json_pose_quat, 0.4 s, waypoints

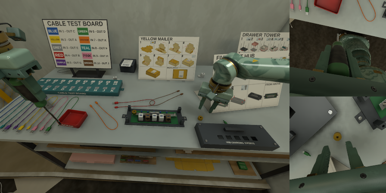R 525 -266 88, 0 -1 -100, 45 89 0, 34. L 382 320 272, 0 0 -100, -2 -100 0, 29. Base. Camera 172 2 474, 74 4 -68, 5 -100 0
{"right": {"position": [0.525, -0.266, 0.088], "rotation": [0.002, 0.233, 0.972, -0.003], "gripper": 0.034}, "left": {"position": [0.382, 0.320, 0.272], "rotation": [0.002, -1.000, 0.009, -0.001], "gripper": 0.029}, "base": [0.000, 0.000, 0.000]}

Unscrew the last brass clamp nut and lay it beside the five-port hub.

{"right": {"position": [0.525, -0.265, 0.089], "rotation": [0.002, 0.233, 0.972, -0.004]}, "left": {"position": [0.382, 0.321, 0.272], "rotation": [0.001, -1.000, 0.009, -0.001], "gripper": 0.019}, "base": [-0.005, 0.045, 0.000]}
